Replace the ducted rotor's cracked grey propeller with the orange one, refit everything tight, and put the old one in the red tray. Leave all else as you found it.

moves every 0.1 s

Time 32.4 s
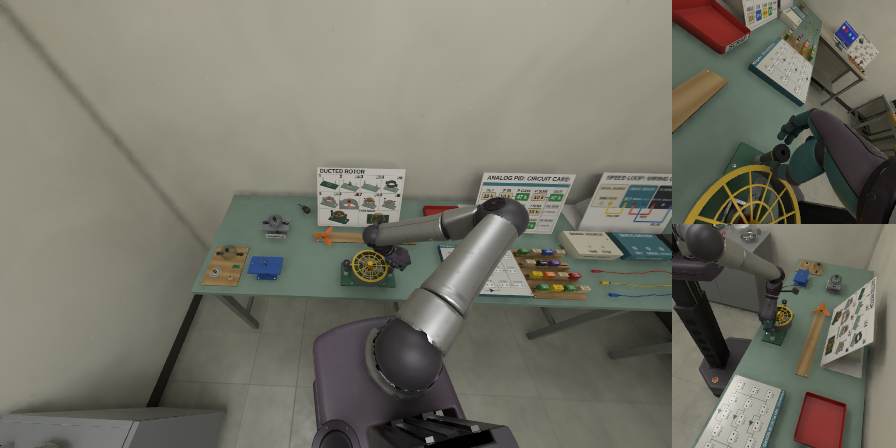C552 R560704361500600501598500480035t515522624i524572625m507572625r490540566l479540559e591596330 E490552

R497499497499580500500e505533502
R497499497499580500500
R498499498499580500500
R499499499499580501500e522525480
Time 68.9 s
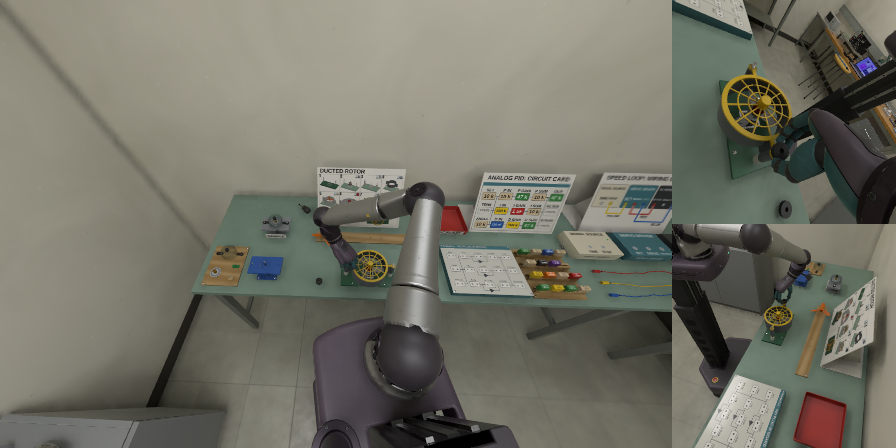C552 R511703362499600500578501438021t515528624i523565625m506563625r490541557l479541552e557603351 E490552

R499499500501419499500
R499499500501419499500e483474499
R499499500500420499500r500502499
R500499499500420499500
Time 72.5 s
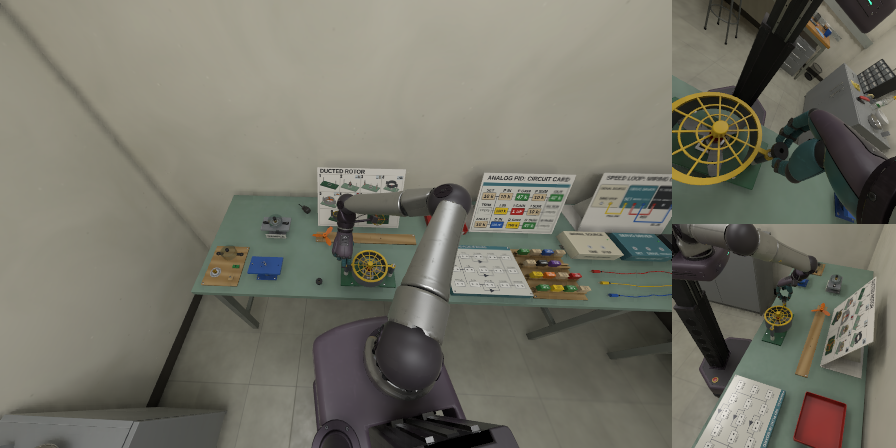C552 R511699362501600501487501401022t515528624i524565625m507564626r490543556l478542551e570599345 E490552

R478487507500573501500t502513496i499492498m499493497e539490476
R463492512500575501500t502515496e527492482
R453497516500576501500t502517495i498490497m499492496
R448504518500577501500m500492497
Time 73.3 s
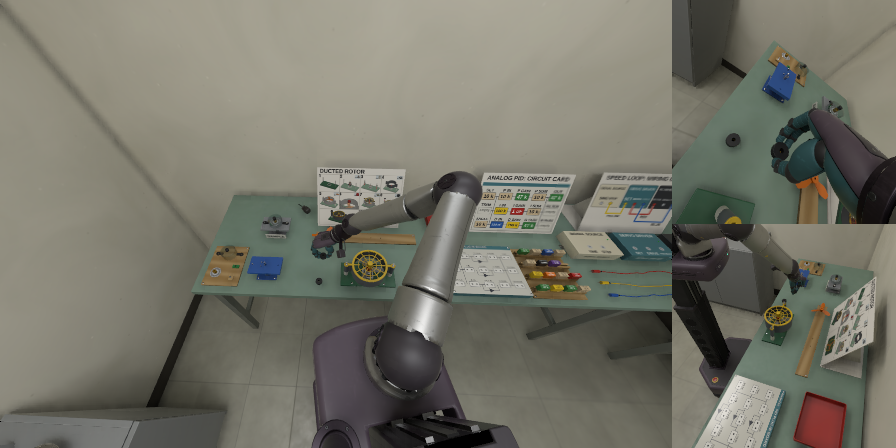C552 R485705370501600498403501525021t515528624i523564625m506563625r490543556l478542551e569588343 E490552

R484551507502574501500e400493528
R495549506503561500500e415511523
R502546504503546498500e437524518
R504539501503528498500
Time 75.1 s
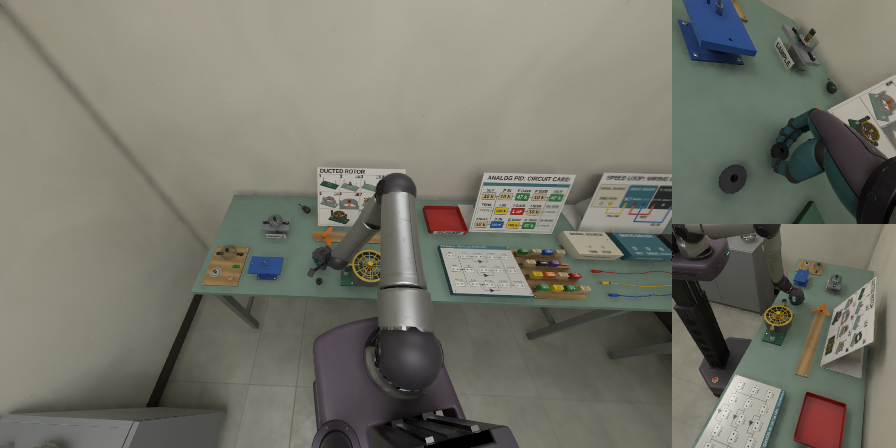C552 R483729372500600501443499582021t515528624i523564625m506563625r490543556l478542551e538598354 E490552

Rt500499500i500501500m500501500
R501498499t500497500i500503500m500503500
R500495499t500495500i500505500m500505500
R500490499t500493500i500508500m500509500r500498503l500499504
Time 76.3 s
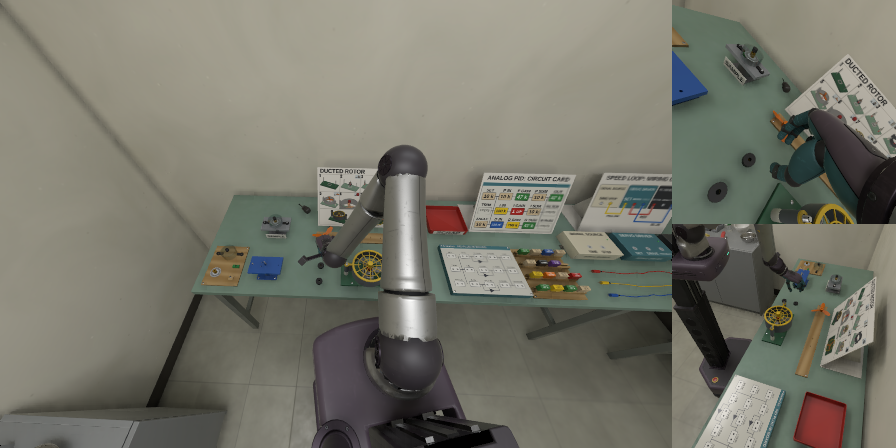C552 R488699371497599512481487597038t515520624i524573625m506573625r490540565l478540558e535572345 E490552

R571475480518570516500r500500501
R578488479519571520500
R581496479519571524500l500499501e534540516
R579500478519569528500e548541512
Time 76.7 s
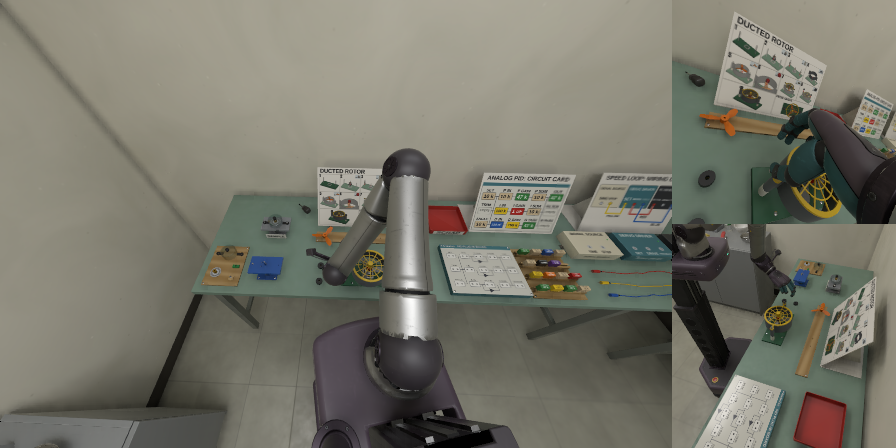C552 R507693367495595531546475585038t515520624i524573625m506573625r490540566l479540559e539577347 E490552

R574503480518565531500e560537504
R565505481516559531500e564530497
R551509485513547527500
R536511489510533520500
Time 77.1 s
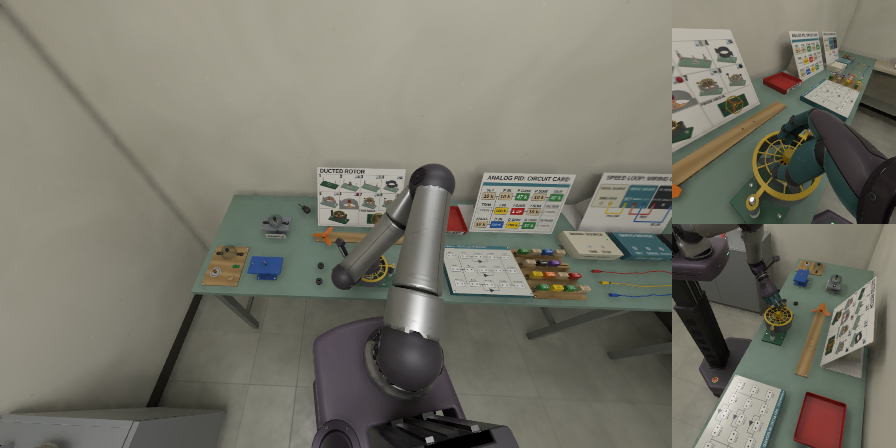C552 R530694361494584553596490525038t515520624i524573625m506573625r490540566l479539560e557587347 E490552

R522511494506520512500
R510509497
R504506498
hold
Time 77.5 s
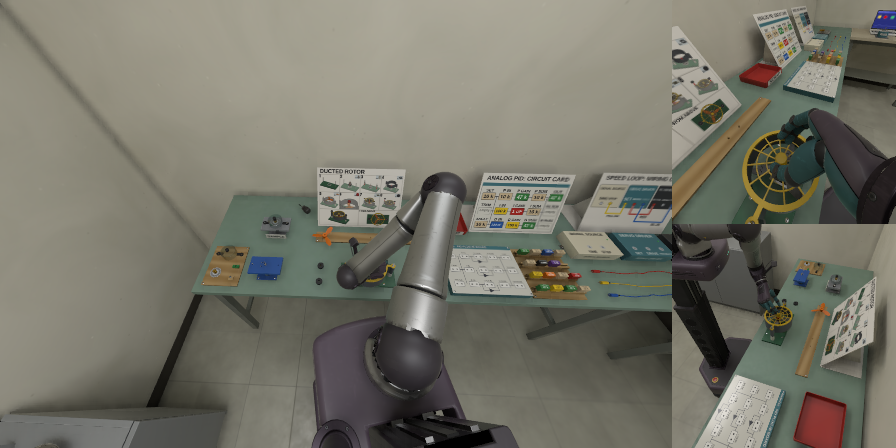C552 R535697360496581559600500508038t515520624i524573625m506573625r490540566l479539560e563591347 E490552

hold
hold
hold
R501507499t500505500i500495500m500495500
R501514499
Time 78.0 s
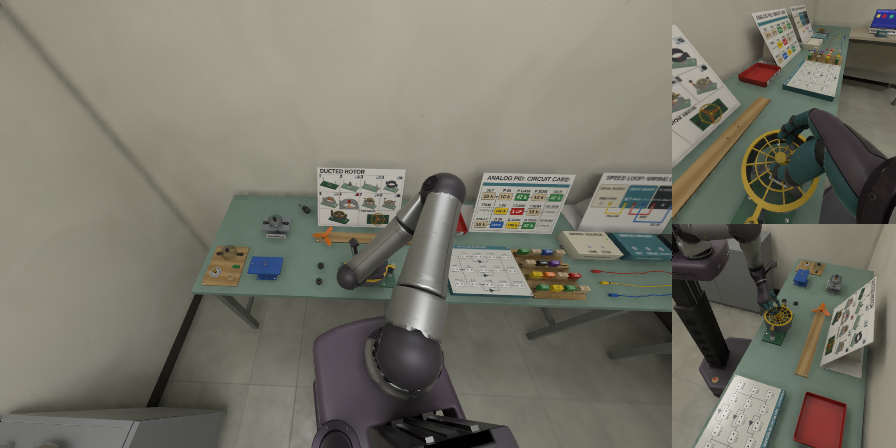C552 R536697360496581559600500508036t515521624i524572625m506572625r490540566l479539560e563592347 E490552

R501520498t500505500i500495500m500495500
R501521499t500504500i500495500m500495500
R500516499t500504500i500495500m500495500
R501511499t500504500i500495500m500495500
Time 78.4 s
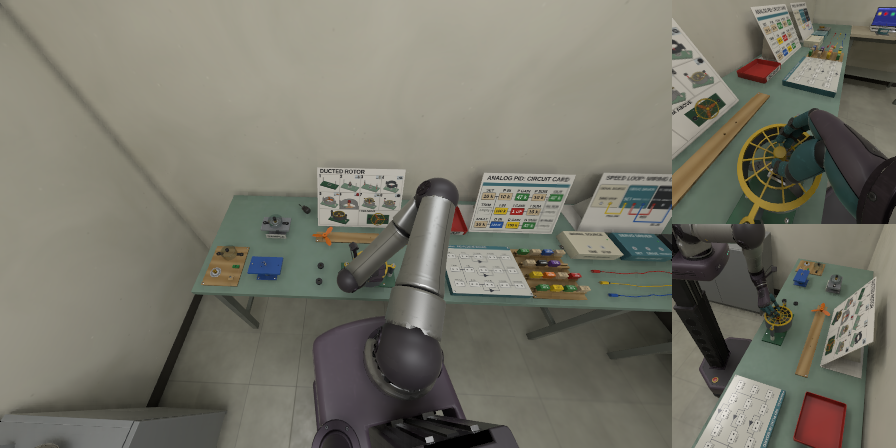C552 R536703360496581559600500508024t515527624i524565625m506565625r490540566l479539560e562598349 E490552

Rt500504500i500495500m500495500
Rt500504500i500495500m500495500
Rt500501500i500499500m500499500
Rt500508497i499497498m500497498r500500499l500500499
Rt501515495i499494497m500494497r500500497l501500497
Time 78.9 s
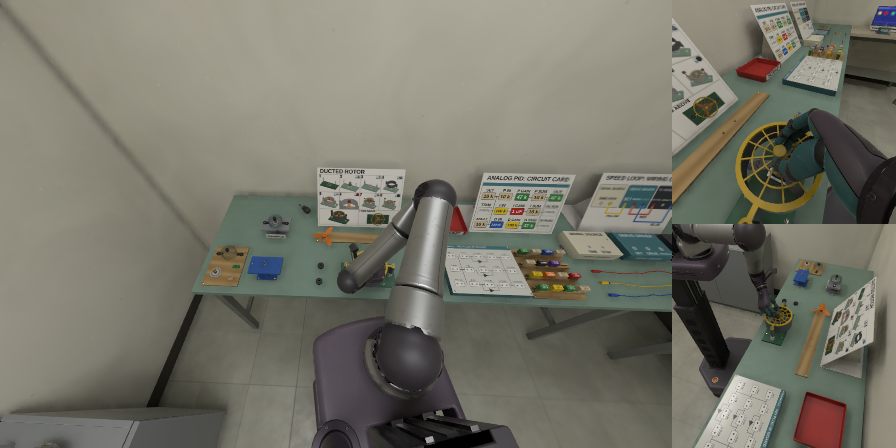C552 R536705360496581559600500508017t515529625i524561625m506561625r490540566l479539559e562599349 E490552

Rt502519494i498491497m500492496
Rr500500497l501501497
Rm499492497r500500497l501501497
Rr500500497
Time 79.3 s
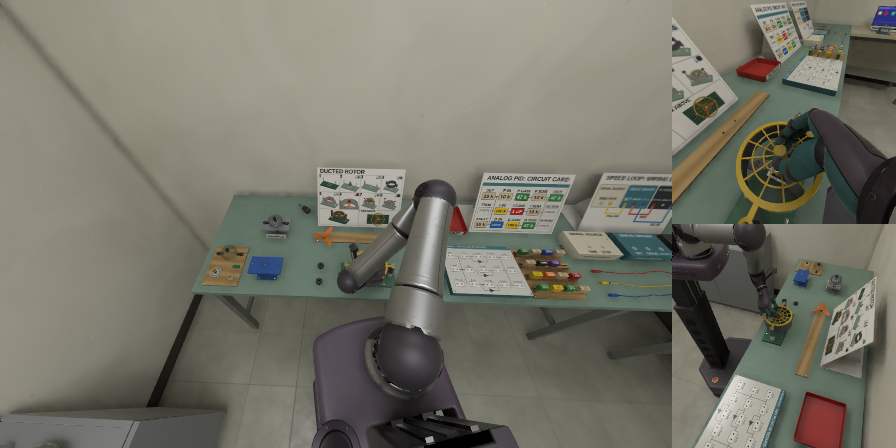C552 R536705360496581559600500508015t515530624i523560625m506560625r490540562l479540555e562599349 E490552

Rr500500497l500500498
hold
Rr500501497l500500498
R500499499
R500493499
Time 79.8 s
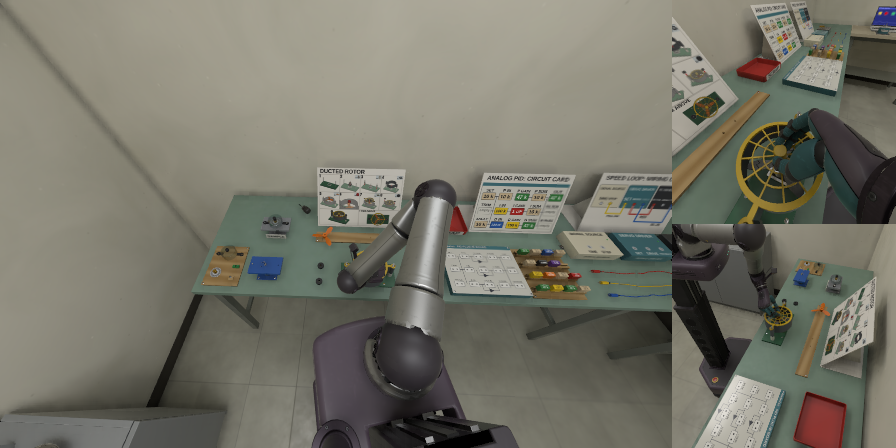C552 R536705360496581558600500508015t515530624i523560625m506560625r490541557l479540552e562599349 E490552

R500485499r499501499l500501499
R500475499e509479492
R501468499t501512497i500494498m500495498r500501499l500501499e509471489
R502463498r500501499l500501499e510466486
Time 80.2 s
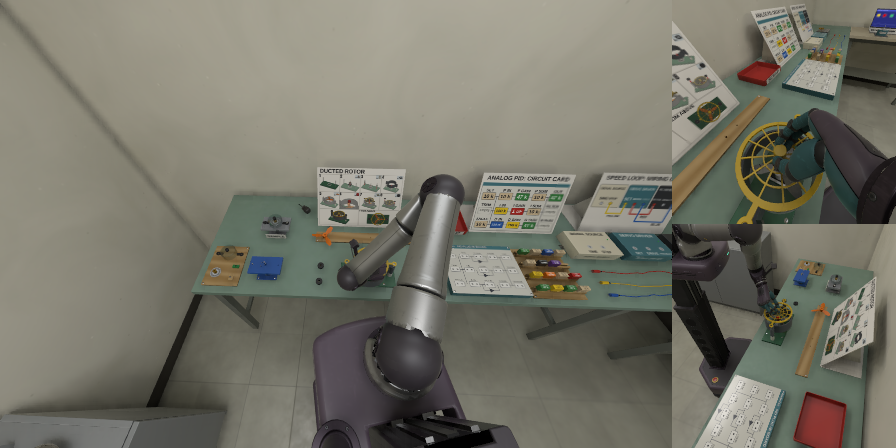C552 R536699360496581558600500508015t515530624i523561625m506560625r490541557l478541551e563593347 E490552

R506462499
R524471499500502500500r500502499
R545481499499504500500
R563491500499509501500
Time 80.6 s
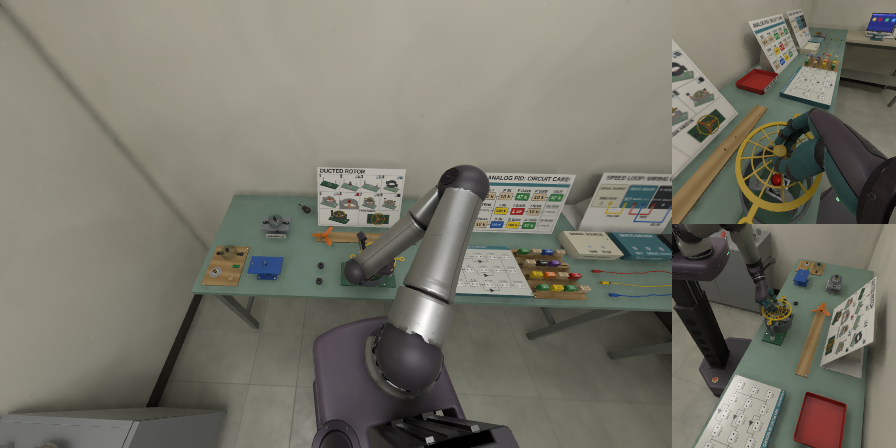C552 R544689360497581558600500505015t515530624i524560625m506560625r490543556l478542551e569582341 E490552

R573496499498514500500e542475462
R577498499498521500500e539480463
R578499499498526500500e534485466
R578499499499530500500e529488469
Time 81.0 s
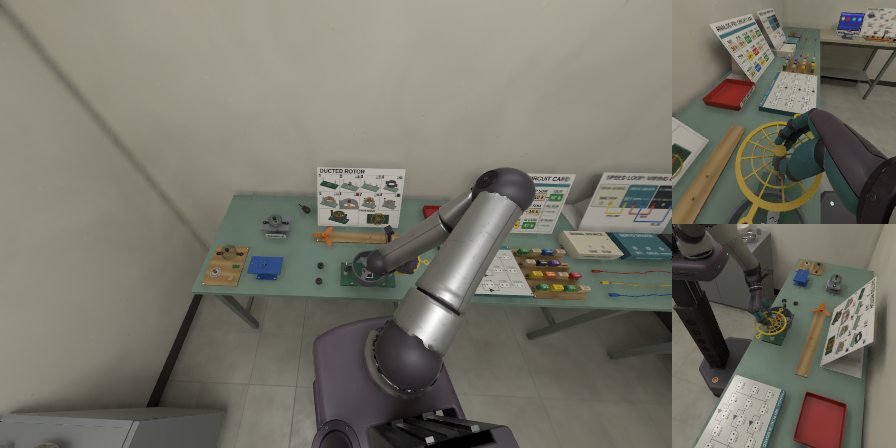C552 R567688360509582556599500484015t515530624i524560625m506560625r490543556l478542550e580575329 E490552

R576501499500531500500e525494474
R570512499501529499500t502514496i498494498m500494498e523509484
R560527499502524499500t502513496m500495498
R543548499502518499500
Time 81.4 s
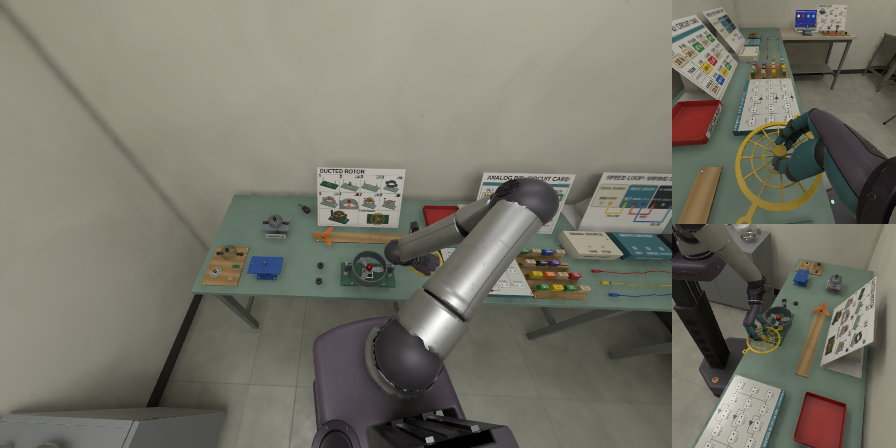C552 R589693360525582551590500456015t515530624i523561625m506561625r490543556l478542550e588576323 E490552

R526562499502512499500t501513496
R512569499501507499500t501515495i499492497m500493497e507568523
R504569499t501517495
R500561498i499491497m500492496
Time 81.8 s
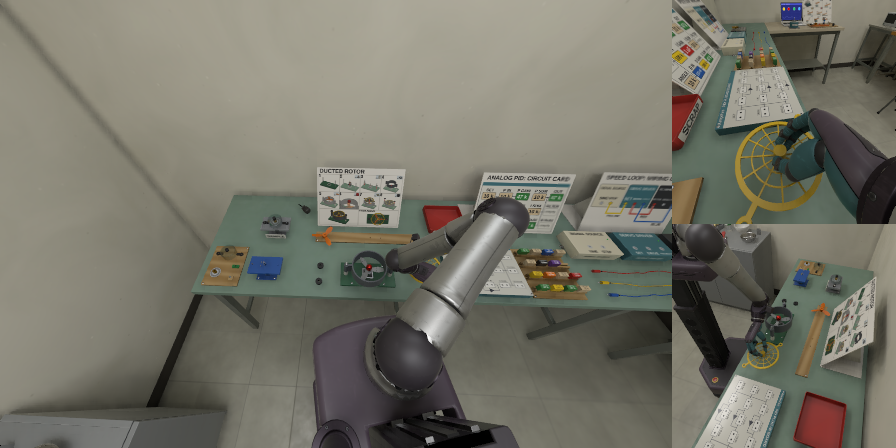C552 R594714360530581550586500448015t515531624i524561625m506561625r490543556l478542550e591595329 E490552

R499550498
R499536498
R499525499
R500516499
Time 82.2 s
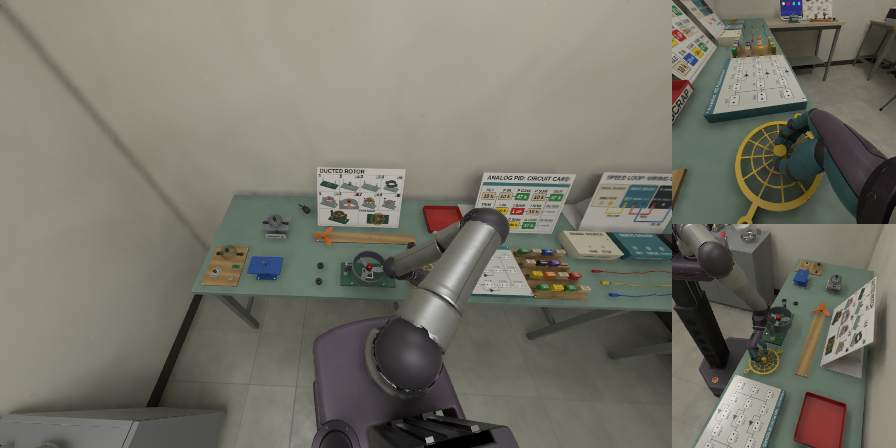C552 R594726360530581550586500448015t515530624i524560625m507560625r490543556l478542550e590607333 E490552

R500511499t501512496i499495498m499495498
R500506499
hold
Rt501512497
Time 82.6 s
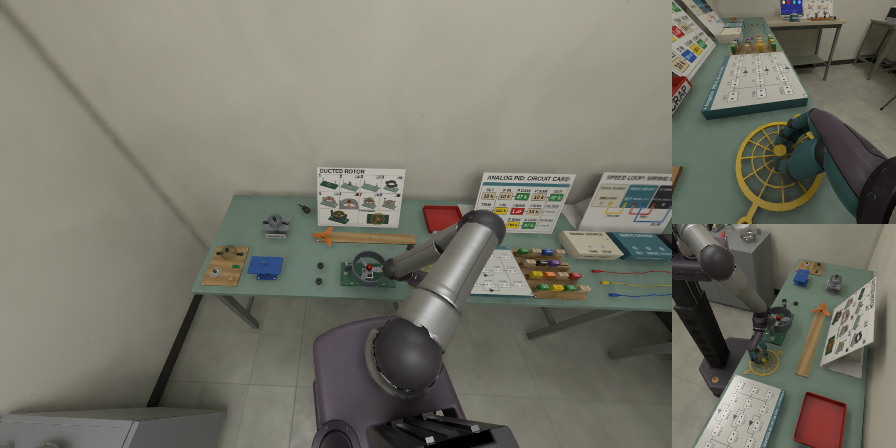C552 R594728360530581550586500448016t515530624i524561625m506560625r490543556l478542550e590610333 E490552

hold
hold
Rt501506498i499497499m500497499
Rt500500499i500499500m500499500
Rt500498500i500502500m500502500
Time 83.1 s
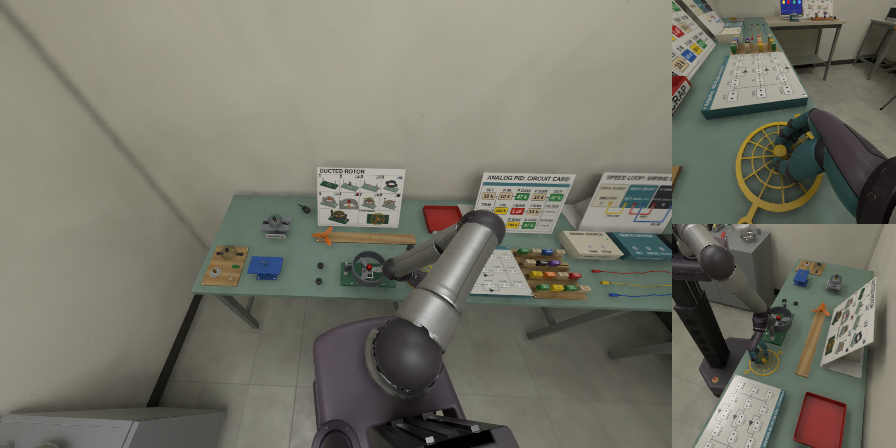C552 R594728360530581550586500448018t515528624i524561625m506561625r490543556l478542550e590610333 E490552

R500498499t500497500i500504500m500505500
R500496499t500490500i500512500m500513500r500499502l500499501
R500493499t500490500i500512500m500513500r500496504l501498505
R499486499t500494500m500508500r500499505l500499504
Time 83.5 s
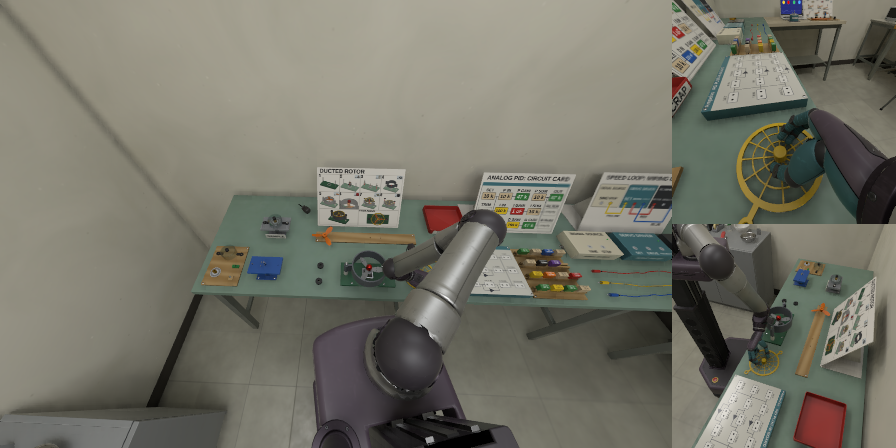C552 R594727360530581550586500448039t515519624i524573625m506574625r490541559l479540554e590609333 E490552

R499478499501501501500r500499503l500499503
R499465499501506504500r500501504l500499504e509467487
R499453500502514510500l501499504e515455476
R496443500504530520500r499500503l501500503e523446461
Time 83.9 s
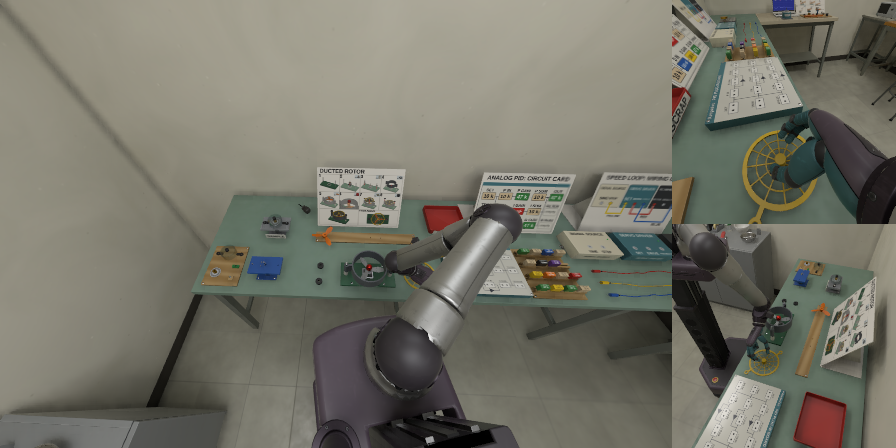C552 R594716360530582549581505441041t515519624i524575625m506575625r490542563l479539558e592601330 E490552

R491439500506544529500e528445449
R480440501506555535500r500500502l500500501e528457447
R468445502506561537500r500500501e527473450
R454458503505565537500r500499501
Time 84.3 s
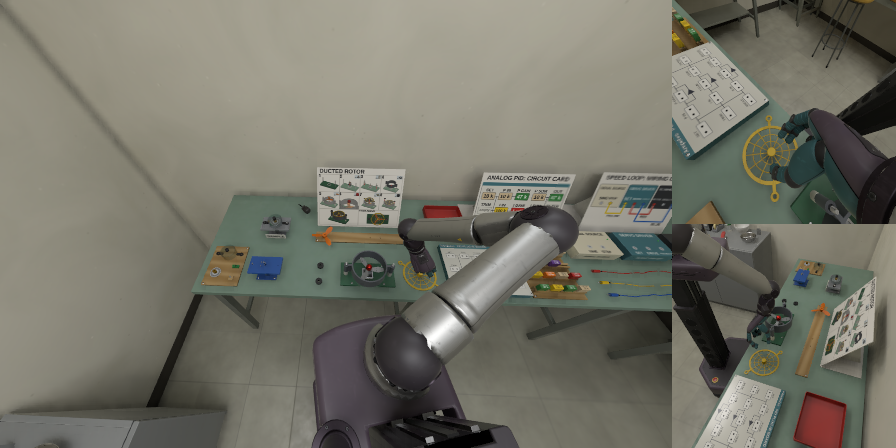C552 R588699360525589538530530410041t515519624i524575625m506575625r490541565l478539559e600586315 E490552

R444472504504567535500r500499501
R437484504503569533500
R434492504501570531500
R433495503500571528500
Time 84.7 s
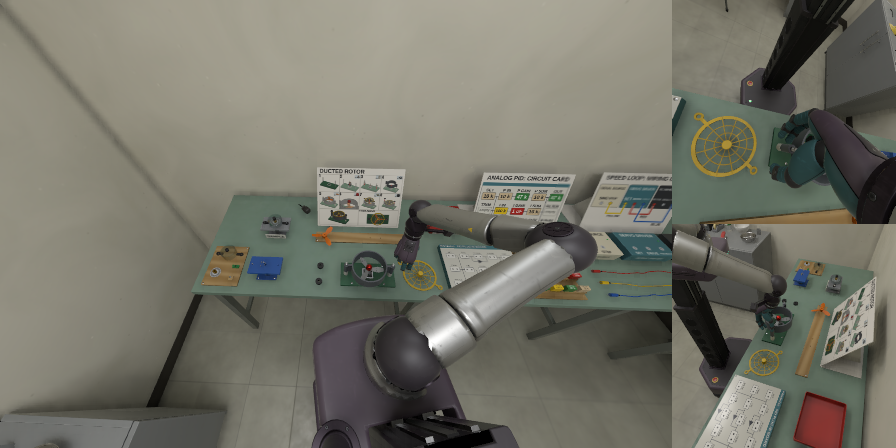C552 R569694360517595526453531418041t515519624i524575625m506575625r490540566l478539559e606590307 E490552

R434497503498572526500
R433498502496573523500e516520477
R434500502494573521500e511512482
R437504502493574518500e505501489
